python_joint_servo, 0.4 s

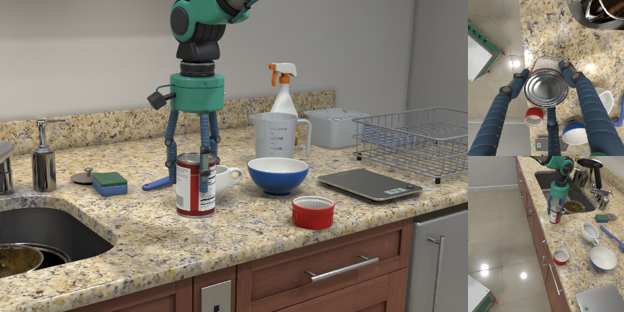R joints -52 42 18 57 0 63 52, 595 727 1038, 0 0 -100, 0 100 0, 73. Torso joints 167. Camera -585 466 1391, 96 15 -25, 16 -99 2
arm.servo_j([-0.910, 0.727, 0.313, 0.993, 0.002, 1.103, 0.906])
arm.gripper.move(0.073)
torso.move(0.167)

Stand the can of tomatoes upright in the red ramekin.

arm.servo_j([-0.816, 0.664, 0.328, 1.049, 0.002, 1.100, 0.813])
arm.gripper.move(0.064)
